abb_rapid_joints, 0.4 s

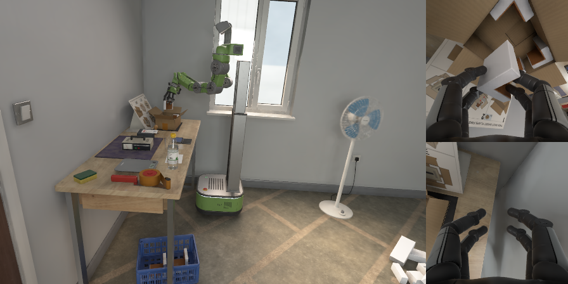R joints 16 -29 80 63 32 -102 92, 554 -333 221, 48 -13 -87, 18 -95 24, 36, tips 18 -26 147, 18 26 147, -18 26 147, -18 -26 147. L joints -42 15 57 37 23 -131 34, 539 -82 218, 30 28 -91, -66 75 1, 31, tips 19 22 146, 18 -25 146, -18 -23 146, -18 25 146. Torso joints 784. Base. Camera 122 2229 657, -1 -95 -33, -100 -1 6
T_ROB_R: MoveAbsJ [15.9,-28.8,80.3,62.8,31.6,-101.6,91.9], vmax, fine, tool0;
T_ROB_R: g_MoveTo 36.3;
T_ROB_R: Set_thumb [18.3,-26.2,146.8];
T_ROB_R: Set_index [18.4,26.1,146.7];
T_ROB_R: Set_middle [-18.4,26.1,146.7];
T_ROB_R: Set_ring [-18.4,-26.3,147.1];
T_ROB_L: MoveAbsJ [-42.4,14.9,56.6,36.5,22.8,-131.1,34.4], vmax, fine, tool0;
T_ROB_L: g_MoveTo 31.2;
T_ROB_L: Set_thumb [18.6,21.8,146.4];
T_ROB_L: Set_index [18.4,-25.4,146.4];
T_ROB_L: Set_middle [-18.4,-22.6,146.3];
T_ROB_L: Set_ring [-18.4,24.5,146.4];
Set_torso [784.3];
Set_base [0.0,0.0,0.0];

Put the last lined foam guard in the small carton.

T_ROB_R: MoveAbsJ [15.9,-28.9,80.4,62.9,31.7,-101.6,91.8], vmax, fine, tool0;
T_ROB_R: g_MoveTo 36.5;
T_ROB_R: Set_index [18.4,26.4,146.6];
T_ROB_R: Set_ring [-18.4,-26.0,147.0];
T_ROB_L: MoveAbsJ [-41.2,14.9,45.5,37.3,13.9,-114.5,27.5], vmax, fine, tool0;
T_ROB_L: g_MoveTo 16.2;
T_ROB_L: Set_thumb [18.5,12.7,143.4];
T_ROB_L: Set_index [16.4,-10.4,142.5];
T_ROB_L: Set_middle [-20.4,-9.6,141.2];
T_ROB_L: Set_ring [-20.4,11.5,142.4];
Set_base [0.2,0.2,0.0];
